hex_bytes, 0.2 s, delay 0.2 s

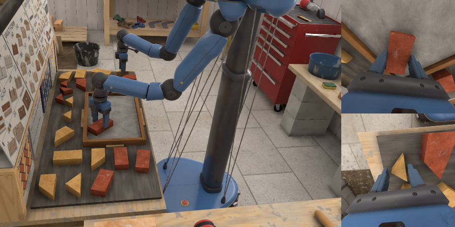R -220 921 1898, 0 100 0, 30 0 -95, 51. L -246 906 1275, 0 100 0, 83 0 -56, 58. Base. Camera 971, 5 54 84, 100 -10 0

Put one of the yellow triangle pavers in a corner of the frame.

7FF8047EB800800800C828087FB7F28008008003E1800800800
